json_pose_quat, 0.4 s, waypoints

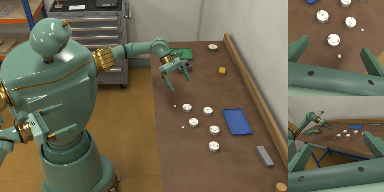R 405 -58 315, 2 100 -7, 100 -2 1, 110. L 326 542 129, 70 8 -71, 11 -99 0, 110. Camera 1102 -224 980, -62 44 -65, 58 81 -1
{"right": {"position": [0.405, -0.058, 0.315], "rotation": [0.477, -0.520, -0.514, -0.488], "gripper": 0.110}, "left": {"position": [0.326, 0.542, 0.129], "rotation": [0.021, -0.923, -0.048, -0.382], "gripper": 0.110}}

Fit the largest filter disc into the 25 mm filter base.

{"left": {"position": [0.322, 0.541, 0.133], "rotation": [0.020, -0.923, -0.048, -0.381]}}
